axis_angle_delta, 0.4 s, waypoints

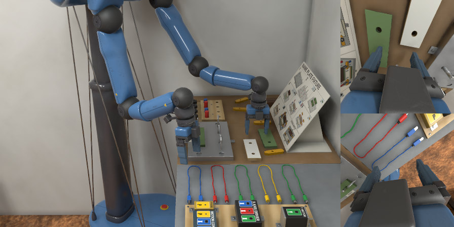R 475 -329 139, 13 -4 -99, -4 -100 4, 94. L 599 111 47, -1 0 -100, -89 -45 1, 74. Base. Camera 1046 -1546 964, -42 79 -44, 89 46 -3

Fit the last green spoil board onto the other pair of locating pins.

right position: 0.0 0.0 0.0
left position: 4.5 2.4 -0.2; rotation: 0.55 -0.58 0.61 0.6
